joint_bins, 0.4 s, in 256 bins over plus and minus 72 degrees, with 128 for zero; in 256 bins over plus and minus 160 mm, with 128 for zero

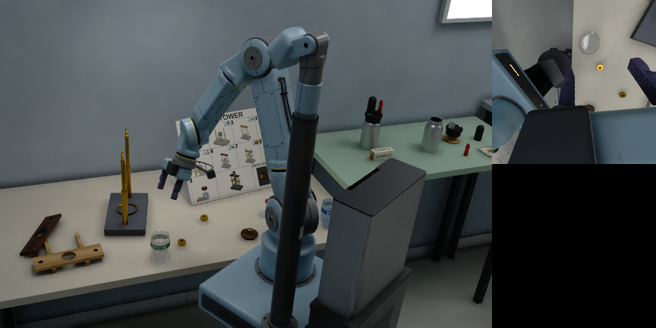R joints 25 23 28 131 18 36 -106, 427 65 232, 0 41 -91, 96 -26 -11, 72. Torso joints 516. Base. Camera -628 1089 1159, 54 -69 -49, -76 -64 6

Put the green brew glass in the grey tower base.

136 136 143 131 135 118 105 255 128 128 128 128
